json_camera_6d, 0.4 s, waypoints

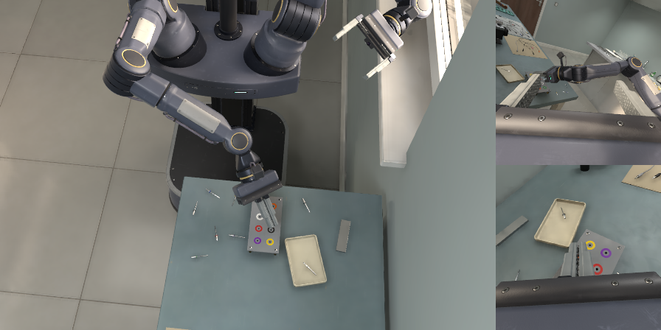R 60 144 1469, 39 91 13, -87 41 -26, 2. L 258 -268 1424, -74 60 -30, -62 -78 -2, 110. Camera 1396, 2 -51 -86
{"right": {"position": [0.060, 0.144, 1.469], "rotation": [0.294, 0.012, -0.956, -0.874, 0.407, -0.264], "gripper": 0.002}, "left": {"position": [0.258, -0.268, 1.424], "rotation": [0.244, -0.168, -0.955, -0.621, -0.783, -0.021], "gripper": 0.110}}

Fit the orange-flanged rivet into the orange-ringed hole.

{"right": {"position": [0.066, 0.092, 1.484], "rotation": [0.318, 0.002, -0.948, -0.852, 0.440, -0.285], "gripper": 0.003}, "left": {"position": [0.258, -0.268, 1.424], "rotation": [0.243, -0.169, -0.955, -0.622, -0.783, -0.020], "gripper": 0.110}}
